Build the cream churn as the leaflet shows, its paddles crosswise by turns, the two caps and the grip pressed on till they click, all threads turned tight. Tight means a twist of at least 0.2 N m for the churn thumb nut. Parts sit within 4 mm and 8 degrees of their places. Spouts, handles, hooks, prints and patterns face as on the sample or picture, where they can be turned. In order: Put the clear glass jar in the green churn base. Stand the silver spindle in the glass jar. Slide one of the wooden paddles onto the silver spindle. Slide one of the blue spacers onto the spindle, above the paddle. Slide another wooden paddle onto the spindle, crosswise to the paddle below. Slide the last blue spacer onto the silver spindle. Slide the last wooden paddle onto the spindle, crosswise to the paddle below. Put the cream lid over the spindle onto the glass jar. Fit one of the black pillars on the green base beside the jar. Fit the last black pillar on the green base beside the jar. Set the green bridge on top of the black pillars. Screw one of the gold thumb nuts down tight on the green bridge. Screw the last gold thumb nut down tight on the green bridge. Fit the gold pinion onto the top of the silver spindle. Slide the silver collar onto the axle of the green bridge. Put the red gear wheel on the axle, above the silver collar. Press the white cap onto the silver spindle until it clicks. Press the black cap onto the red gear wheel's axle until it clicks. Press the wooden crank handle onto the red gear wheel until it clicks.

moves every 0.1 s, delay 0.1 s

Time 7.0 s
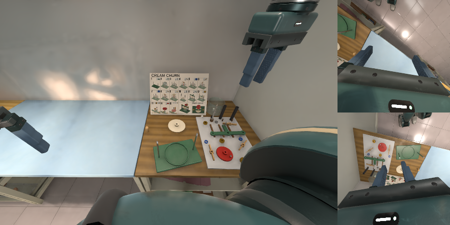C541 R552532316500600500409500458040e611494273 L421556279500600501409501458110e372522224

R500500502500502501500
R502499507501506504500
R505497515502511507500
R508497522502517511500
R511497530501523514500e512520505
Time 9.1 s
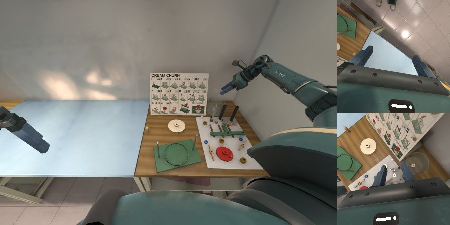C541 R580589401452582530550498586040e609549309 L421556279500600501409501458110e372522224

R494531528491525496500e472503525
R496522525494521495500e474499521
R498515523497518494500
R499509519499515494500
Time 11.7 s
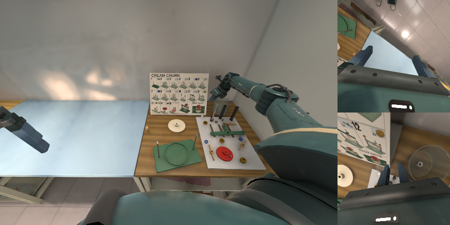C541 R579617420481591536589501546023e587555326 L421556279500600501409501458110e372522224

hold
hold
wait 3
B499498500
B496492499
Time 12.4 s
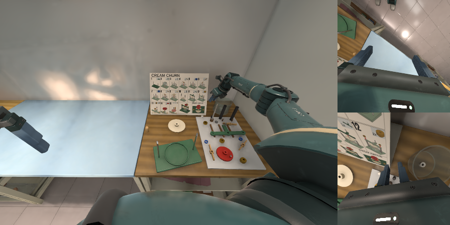C541 R579617420481591536589501546023e587555326 L421556279500600501409501458110e373522224

B493484499
B491481499
R502500500500500500500 B493484499
hold
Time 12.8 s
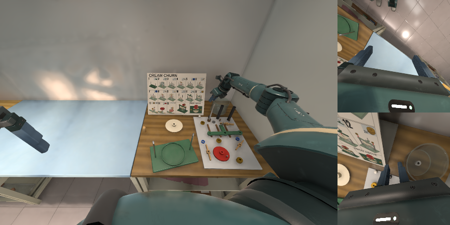C541 R579616420481591536589500546023e589555326 L421556279501600501409501458110e374522224

hold
hold
hold
R501501500
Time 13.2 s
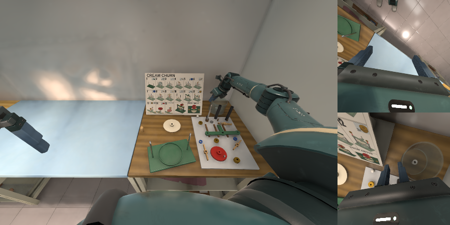C541 R579616420481591536589500546023e588555326 L421556279500600501409501458110e373522224

hold
hold
hold
hold
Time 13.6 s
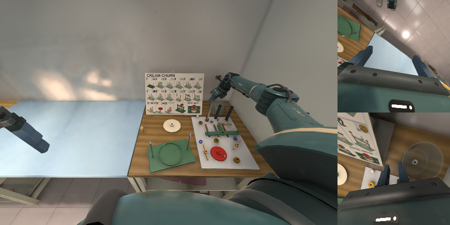C541 R579617420481591536589500546023e588555326 L421556279500600501409501458110e373522224

R500500501500501500500
R501499503502504500500
R503498506504508501500
R505499509505512501500
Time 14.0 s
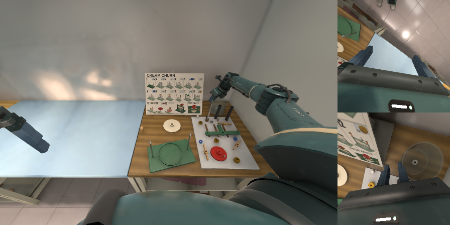C541 R579617420481591537589500545023e588555326 L421556279500600501409501458110e372522224

R506500512506515502500
R505501513506516502500
R506501512507517502500
R506500512507516501500
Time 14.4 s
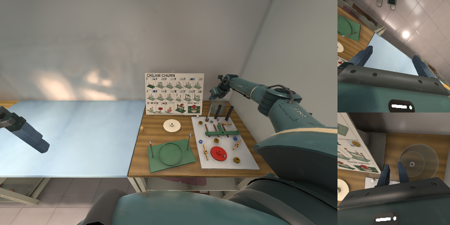C541 R581616425488587547597499525023e589555325 L421556279500600501409501458110e373522224

R507500511507516501500
R505500511506515501500
R504500509505512501500
R503500506503507501500
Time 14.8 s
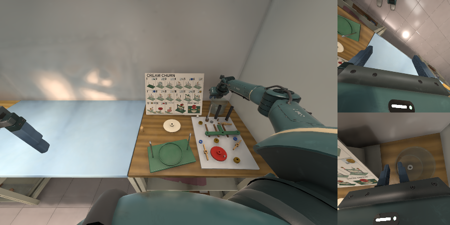C541 R583616429497583556600500505023e589555325 L421556279500600501409501458110e372522224

hold
hold
hold
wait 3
R500506499500501500500
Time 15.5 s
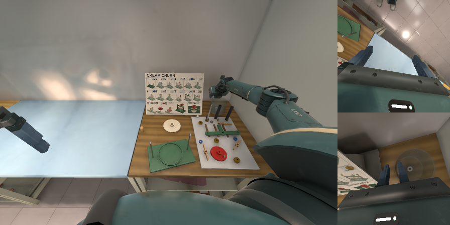C541 R585617431502581559600501496023e588556325 L421556279500600501409501458110e373522224

R500512499
R499517499
R500518500
R500518500499500500500
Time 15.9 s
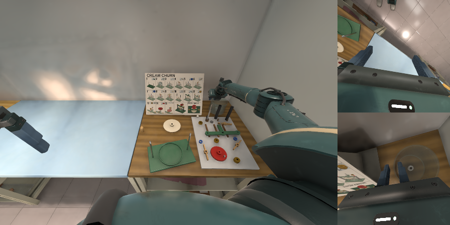C541 R584622431502581559600501496023e586557326 L421556279500600501409501458110e373522224

R500517500
R500515500
R501513499
R500508499
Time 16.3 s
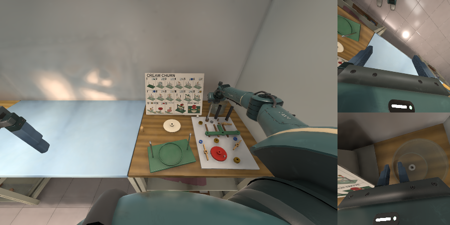C541 R585628430502581558600500496023e582561327 L421556279500600501409501458110e373522224

hold
hold
hold
R501500500500500500477
hold
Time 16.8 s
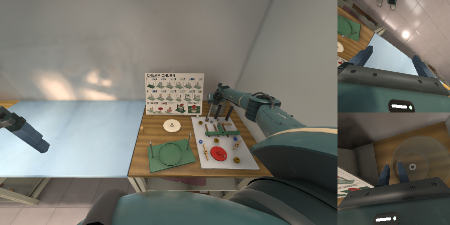C541 R584630430502581558600501496023e581562327 L421556279500600501409501458110e373522224

hold
hold
hold
hold
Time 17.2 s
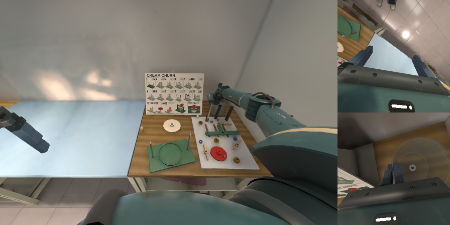C541 R585630430502581558600501496007e581562327 L421556279500600501409501458110e373522224

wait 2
R500491500
R500480500
R501463501
R500450500
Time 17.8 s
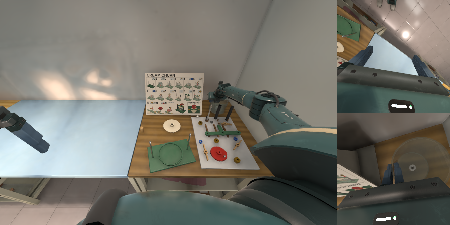C541 R584625430502582558600501495007e583560326 L421556279500600501409501458110e372522223

R500442500
R500441500
R500441500
R498441498
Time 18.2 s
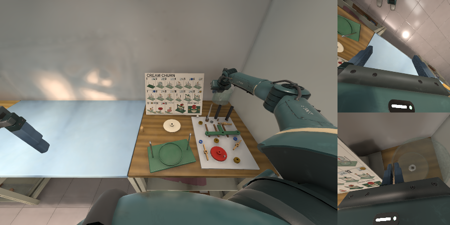C541 R585603430502582558600501495007e591551324 L421556279500600501409501458110e372522224

R489446490
R479456480501498499500
R469472469501497499500
R463487461500496500500
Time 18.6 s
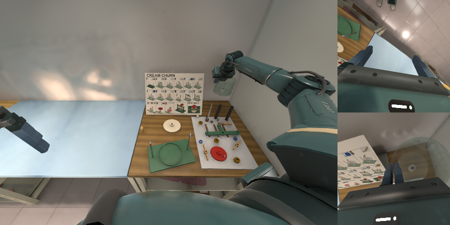C541 R580584426501581558600501496007e597543321 L421556279500600501409501458110e372522224

R459496458500496500500
R458499457500496500500e515496488
R458499457500496499500
R459499457500496499500
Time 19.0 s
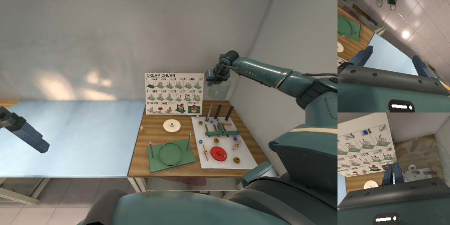C541 R563581407498581558600501501007e605542314 L421556279500600501409501458110e372522224

R459499457500496500500
R459499458500496500500
R459499457500496500500
R458499457500496499500
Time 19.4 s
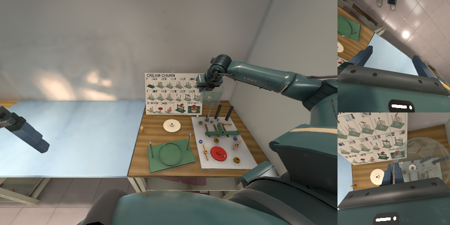C541 R546581390496581558600501506007e607541312 L421556279500600501409501458110e372522224

R458500457500496499500
R458499458500496500500e487498513
R459499457500496500500e484497515
R459499457500496500500e480498517
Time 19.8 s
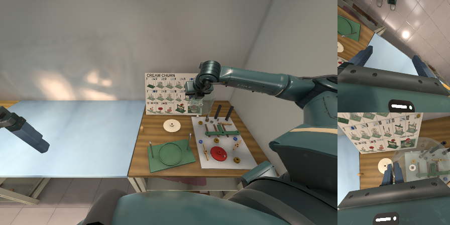C541 R531581375493581558599501510007e604542315 L421556279500600501409501458110e372522224

R459500457500496499500e474499521
R459499458500496499500
R459499458500496499500
R459499457500496500500
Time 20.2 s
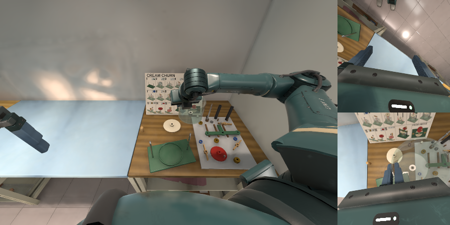C541 R513580356490581558599500516007e594541323 L421556279500600501409501458110e372522224

R460499457500496500500
R461501459500497500500e450498521
R466509463500497499500e450500516
R472518470500497499500
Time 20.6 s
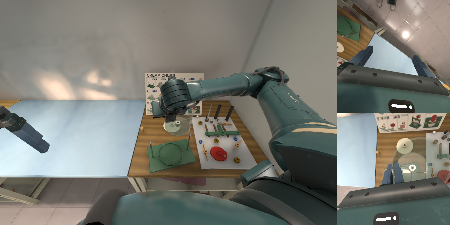C541 R498581341488581558598501520007e576541332 L421556279500600501409501458110e372522224

R482526480
R491531489
R497533495
R499532498
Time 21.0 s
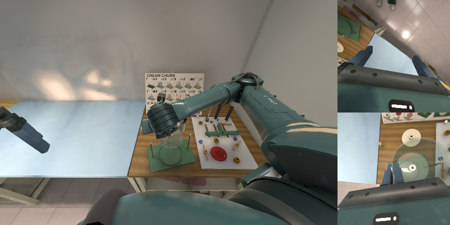C541 R489593332486581557597501522007e563547335 L421556279500600501409501458110e373522224

R500532499
R501532499
R501532499e499514498
R501531499e498513498
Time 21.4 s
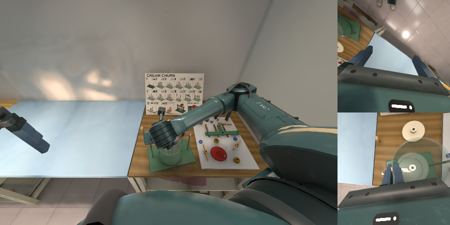C541 R489607332486581557597501522007e563555334 L421556279500600501409501458110e373522224

R500526499500500499500e498512498
R500520499e498510498
R500511499e498506499
Re498502500
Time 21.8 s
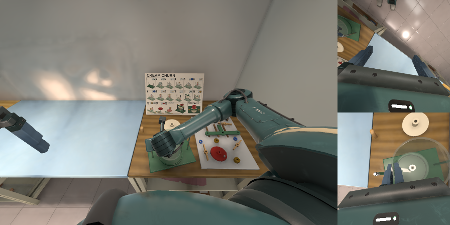C541 R489618332486581557597501522007e563560333 L421556279500600501409501458110e373522224

hold
hold
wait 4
R502506500
R504513500
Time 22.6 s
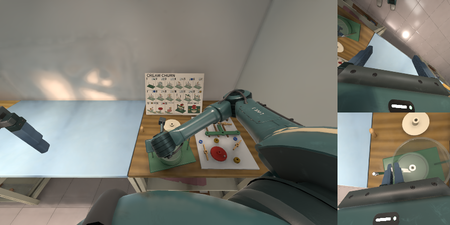C541 R489618332486581557597501522007e563561333 L421556279500600501409501458110e373522224

R504514500500500498500
R503509500
R501505500
R501505499
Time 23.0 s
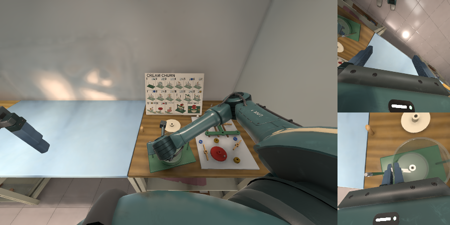C541 R490623332487581557597500522007e563563332 L421556279500600501409501458110e372522224

R500505499
R500505499
hold
R501500500
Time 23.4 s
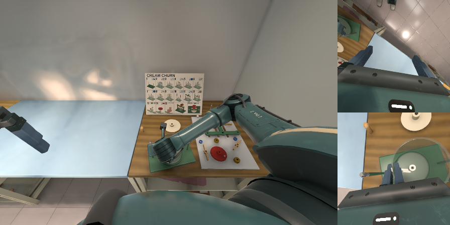C541 R490626332487581557597500522007e563564332 L421556279500600501409501458110e372522224

hold
hold
R500500500500500500510
R500500500500500500509
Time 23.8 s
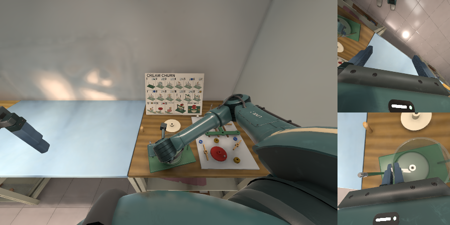C541 R491626332487581557597500522007e563565331 L421556279500600501409501458110e372522224

hold
R500500499
hold
hold
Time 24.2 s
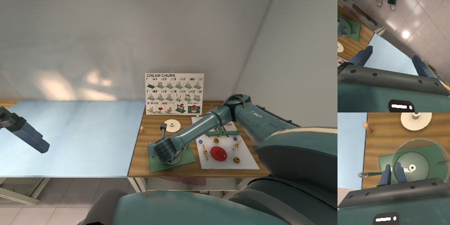C541 R490626332487581557597500522016e563565332 L421556279500600501409501458110e372522224

hold
R500492500500500500508
R500482500e500490503
R502469502e504481505
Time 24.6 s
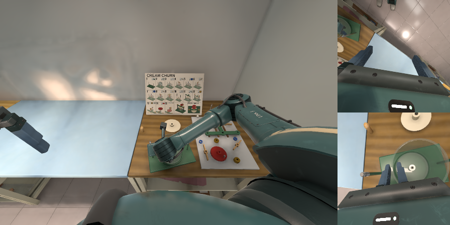C541 R490625332487581557597500522018e563564332 L421556279500600501409501458110e372522224

R505460504499499499500e510476505
R515460512497496498500e526472500
R526467520495493496500e543470494
R535480528494491495500e555474486
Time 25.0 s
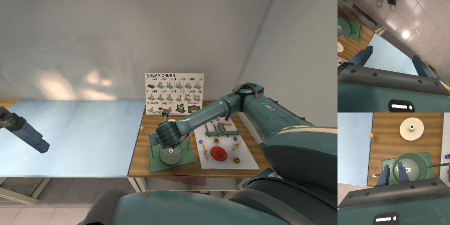C541 R495609335486583554597499526024e569555333 L421556279501600501409501458110e373522224

R540491532493489495500e556480478
R542498534492489494500e552484475
R542498534492489494500
R542499534493489494500
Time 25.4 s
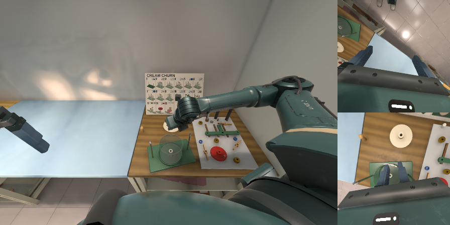C541 R511605348486589542591496540024e591546325 L421556279500600501409501458110e372522224

R542499534493489494500
R542499534492489494500
R542498533492488494500
R542498533493488494500
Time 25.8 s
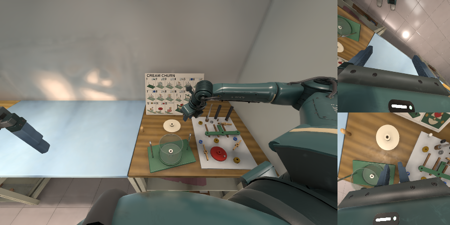C541 R528604362487595529584495555024e603543316 L421556279500600501409501458110e372522224

R543498533493488494500
R543498533492489494500
R543498534492489494500
R542498534493489493500e491496509
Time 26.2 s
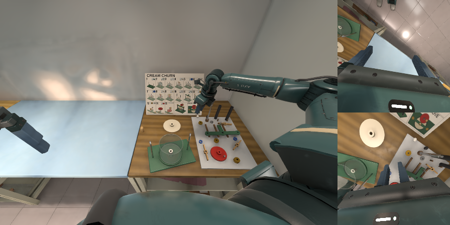C541 R546603375490598516573496568024e605542314 L421556279500600501409501458110e372522224

R542498533493488493500e488496512
R541498532493489494500e484497514
R538499529493490495500
R530499523495492496500
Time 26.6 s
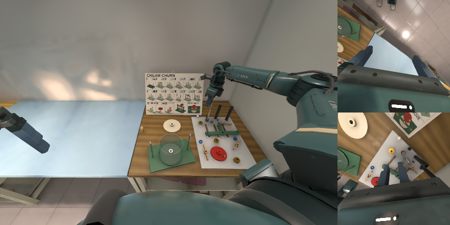C541 R563602388496600505561499579024e600541319 L421556279500600501409501458110e372522224

R520499515497495497500
R510499507499498498500
hold
hold
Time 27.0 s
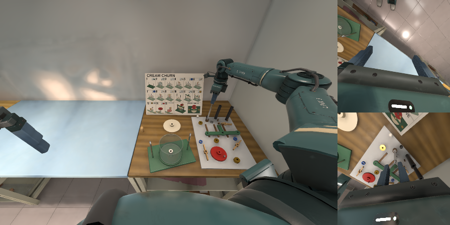C541 R570602394498600500556501583024e595541323 L421556279500600501409501458110e373522224

hold
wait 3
R501506503500502499500
R501512504499505499500
R501516504499505499500
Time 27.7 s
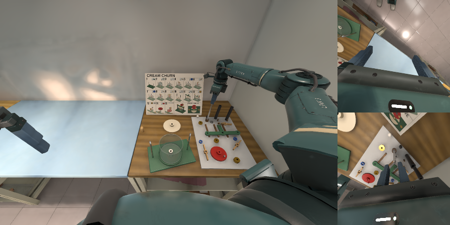C541 R570602394499600500557500582024e594541323 L421556279500600501409501458110e372522224

R501517502500503500500
R500518501
R500517500
R500515500
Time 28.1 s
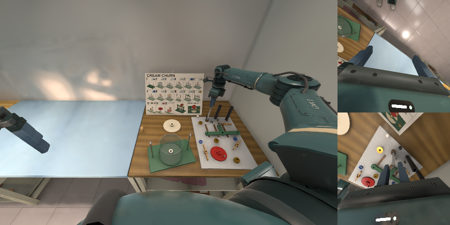C541 R571610395500600500561500579024e592544324 L421556279500600501409501458110e372522224

R500513500
R500508500
hold
hold
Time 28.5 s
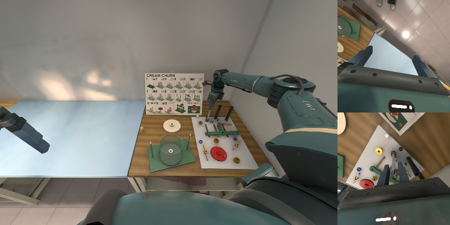C541 R571615395500600500561500579024e591546325 L421556279500600501409501458110e372522224

R500500500500500500476
hold
hold
hold
hold
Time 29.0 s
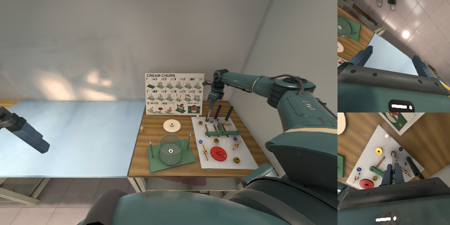C541 R571615395500600500561500579008e592546325 L421556279500600501409501458110e372522224

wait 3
R500491500
R500481501
R500468501
R498460498
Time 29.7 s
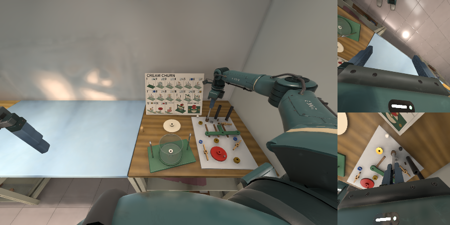C541 R571613395500600500561500579007e592545324 L421556279500600501409501458110e372522224

R490456490500503499500
R480459480500506499500
R469471470500509500500
R463484463500511501500
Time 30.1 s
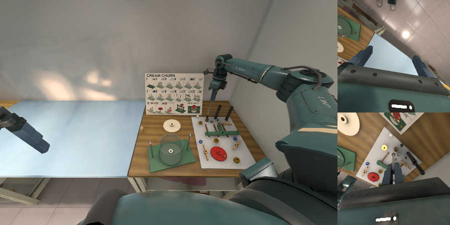C541 R568597392500600500563500578007e595539322 L421556279500600501409501458110e372522224

R460493460499512500500e509495492
R459495459499512500500e505496496
R458495459499512500500e501497499
R459495459500512501500e497497502
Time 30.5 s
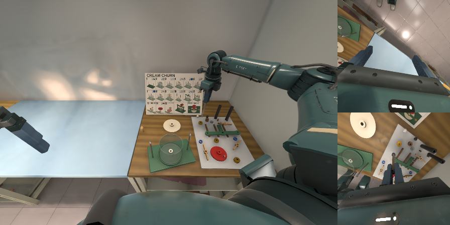C541 R551590375501600500576499566007e599537319 L421556279500600501409501458110e372522224

R459496459500512501500e496497503
R459495459499512501500e492497506
R459495460499512500500e486495510
R459495460499512500500
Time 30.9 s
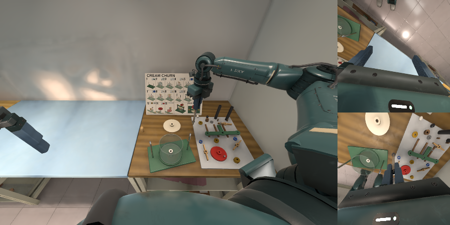C541 R536588361500600500584499554007e598536320 L421556279500600501409501458110e372522224

R459495459500512501500
R459495459500512501500
R460498460500512500500
R464503464499511500500
